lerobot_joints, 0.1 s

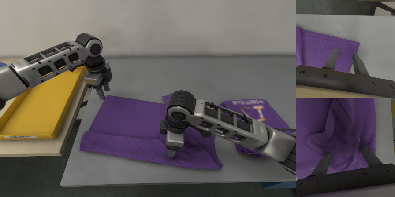R joints 40 28 -66 113 48 -101 169, 337 -82 816, 0 0 -100, -99 14 0, 80. L joints 67 30 -72 74 70 -90 120, 529 182 872, 0 0 -100, 98 -18 0, 40. Torso joints 432. Base. Head 0 49. Camera 118 0 1302, 66 0 -75, 0 -100 0
{"right_j1.pos": 39.7, "right_j2.pos": 28.0, "right_j3.pos": -66.1, "right_j4.pos": 112.6, "right_j5.pos": 48.1, "right_j6.pos": -101.4, "right_j7.pos": 168.7, "right_grip.pos": 73, "left_j1.pos": 67.2, "left_j2.pos": 30.0, "left_j3.pos": -72.2, "left_j4.pos": 73.6, "left_j5.pos": 69.6, "left_j6.pos": -90.2, "left_j7.pos": 120.1, "left_grip.pos": 36, "t1.pos": 431.5, "forward.pos": 0.0, "left.pos": 0.0, "turn_left.pos": 0.0, "pan.pos": 0.0, "tilt.pos": 48.7}

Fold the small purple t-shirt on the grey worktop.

{"right_j1.pos": 41.3, "right_j2.pos": 27.5, "right_j3.pos": -64.4, "right_j4.pos": 114.6, "right_j5.pos": 50.2, "right_j6.pos": -105.1, "right_j7.pos": 169.9, "right_grip.pos": 73, "left_j1.pos": 67.2, "left_j2.pos": 30.0, "left_j3.pos": -72.2, "left_j4.pos": 73.7, "left_j5.pos": 69.6, "left_j6.pos": -90.2, "left_j7.pos": 120.1, "left_grip.pos": 36, "t1.pos": 431.3, "forward.pos": -0.2, "left.pos": 0.0, "turn_left.pos": 0.0, "pan.pos": -0.1, "tilt.pos": 48.6}
